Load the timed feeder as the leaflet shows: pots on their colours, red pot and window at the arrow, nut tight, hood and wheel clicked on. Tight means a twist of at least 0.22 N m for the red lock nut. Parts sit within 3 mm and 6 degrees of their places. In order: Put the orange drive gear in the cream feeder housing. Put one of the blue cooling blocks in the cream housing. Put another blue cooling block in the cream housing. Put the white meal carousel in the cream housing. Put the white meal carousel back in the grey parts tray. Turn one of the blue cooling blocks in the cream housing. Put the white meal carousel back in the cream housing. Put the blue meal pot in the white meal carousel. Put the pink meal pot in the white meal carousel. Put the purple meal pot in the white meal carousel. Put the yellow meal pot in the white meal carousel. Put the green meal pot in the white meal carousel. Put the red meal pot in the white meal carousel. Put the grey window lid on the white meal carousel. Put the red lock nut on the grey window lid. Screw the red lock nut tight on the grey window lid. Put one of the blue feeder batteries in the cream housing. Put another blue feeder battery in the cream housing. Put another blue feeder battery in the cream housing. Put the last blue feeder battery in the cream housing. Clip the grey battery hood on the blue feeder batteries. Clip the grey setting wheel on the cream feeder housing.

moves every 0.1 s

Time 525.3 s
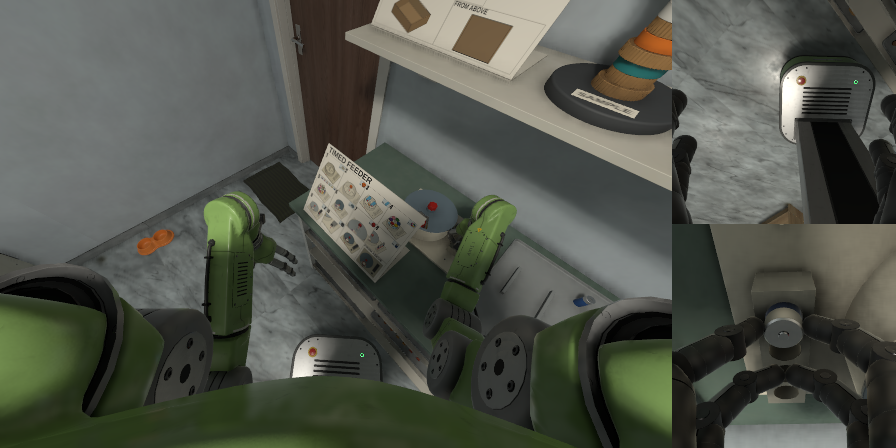C557 R612679344520596518434500575025t518480646i518521646m482509642r482492642e563637268 L449650309499600500600501495126t518574647i518426647m482426647r482574647e450613237

Rt500492500i500508500m500516504r500484504
Rt500495500i500505500m500514503r500485503
Rt500499500m500509502r500490502
Rm500505501
Rm500503501r500497501
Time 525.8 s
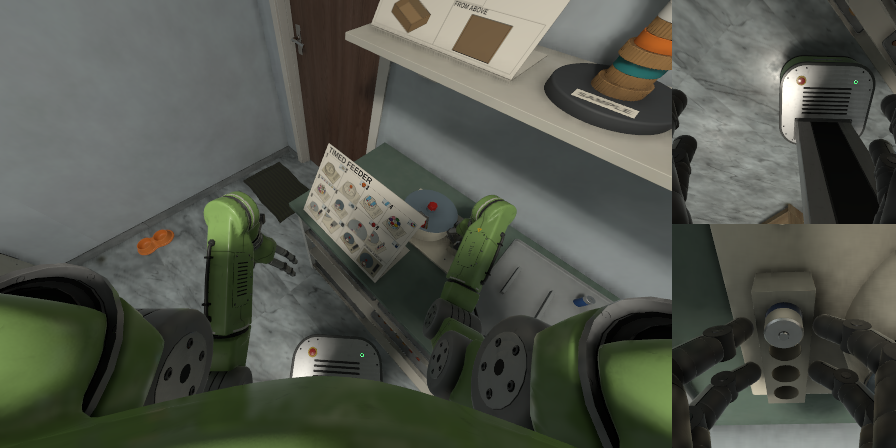C557 R612679344520596518434500575040t518472646i518528647m482526646r482474646e563637268 L449650309499600500600501495126t518574647i518426647m482426647r482574647e450613237

R500494499
R500485498
R506479492500502500500m500501500r500499500
R517480481499504500500
R527486470499506500500
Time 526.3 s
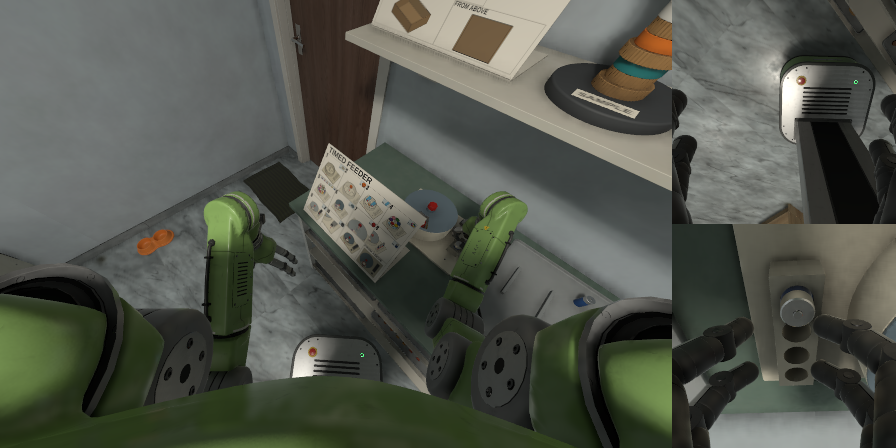C557 R615672341520596517436500577040t518472646i518528647m482528647r482472647e564636268 L449650309499600500600501495126t518574647i518426647m482426647r482574647e450613237

R534494462499508501500
R537499458499510501500
R538500457499511501500
R538500458499510501500
R538500458499510501500
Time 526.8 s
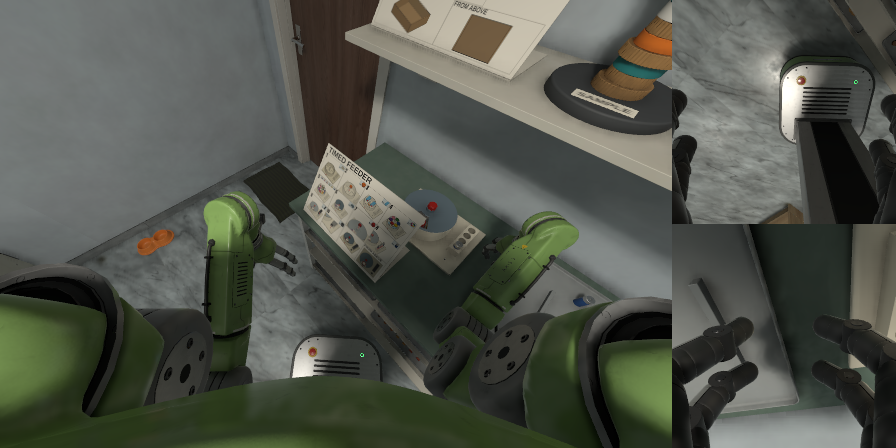C557 R634671320521597513449499586040t518472646i518528647m482528647r482472647e569636262 L449650309499600500600501495126t518574647i518426647m482426647r482574647e450613237

R538500457499510501500
R538500457499510501500
R538500457499510500500
R538500457499510500500
R538500457499510501500
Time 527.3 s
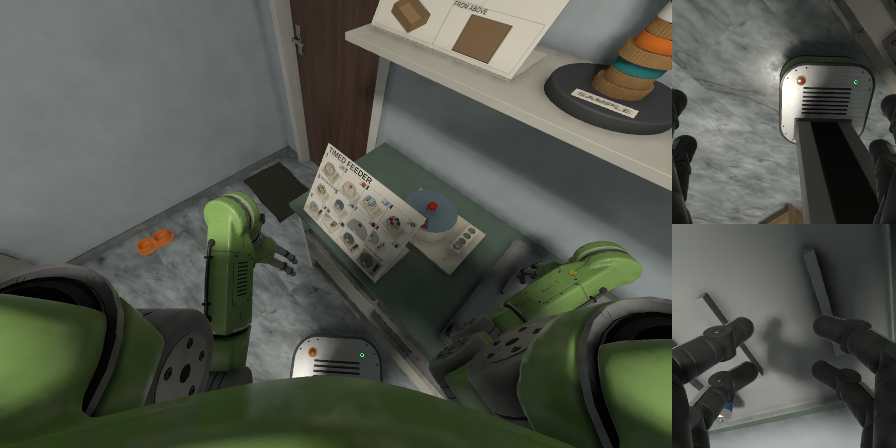C557 R654672299520598508465499594040t518472646i518528647m482528647r482472647e577634258 L449650309499600500600501495126t518574647i518426647m482426647r482574647e450613237

R538499457499509501500
R538499457499508501500
R538499458499508500500
R537500458499508500500
R537500458499507501500
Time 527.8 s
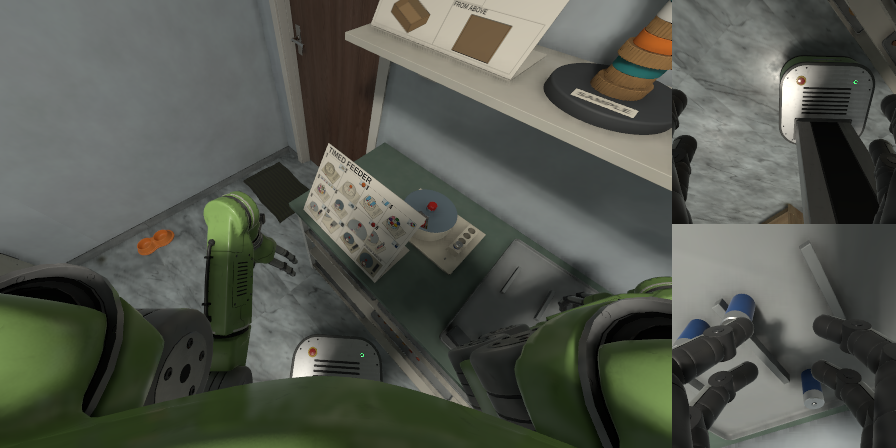C557 R674672277519598504480500598040t518472646i518528647m482528647r482472647e591629254 L449650309499600500600501495126t518574647i518426647m482426647r482574647e450613237

R535499459499506501500
R532499463500505500500
R526501470500504500500
R520503477499504500500
R512503486
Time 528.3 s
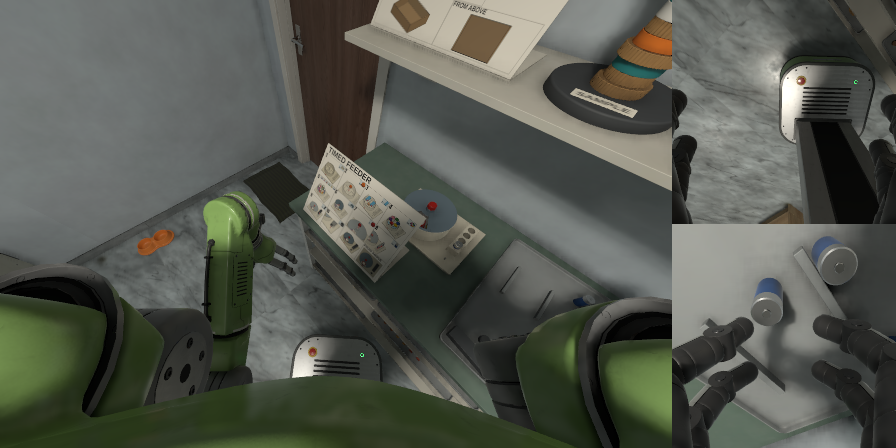C557 R690673260516599502488500599040t518472646i518528647m482528647r482472647e603622249 L449650309499600500600501495126t518574647i518426647m482426647r482574647e449613237

R505501494
R500499498500500499500
hold
hold
hold
